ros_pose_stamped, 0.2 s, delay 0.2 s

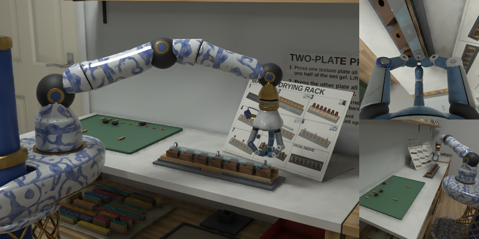R 422 -519 85, 0 0 -100, 65 -76 0, 10, tips 0 -13 132, 11 6 132, -11 6 132. Base. Camera -942 -1125 597, 80 54 -26, 56 -83 -1
pose: {position: {x: 0.4224, y: -0.5192, z: 0.0854}, orientation: {x: 0.938, y: 0.346, z: -0.003, w: 0.001}}
gripper: {position: 0.0098}
thumb: {thumb_x: 0.0000, thumb_y: -0.0126, thumb_z: 0.1324}
index: {index_x: 0.0113, index_y: 0.0063, index_z: 0.1323}
middle: {middle_x: -0.0114, middle_y: 0.0064, middle_z: 0.1324}
base: {forward: 0.0000, left: 0.0000, turn_left: 0.000}

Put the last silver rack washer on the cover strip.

pose: {position: {x: 0.4235, y: -0.5142, z: 0.0707}, orientation: {x: 0.938, y: 0.346, z: -0.003, w: 0.001}}
gripper: {position: 0.0000}
thumb: {thumb_x: 0.0000, thumb_y: -0.0091, thumb_z: 0.1301}
index: {index_x: 0.0073, index_y: 0.0038, index_z: 0.1297}
middle: {middle_x: -0.0074, middle_y: 0.0039, middle_z: 0.1298}
base: {forward: 0.0000, left: -0.0002, turn_left: 0.000}
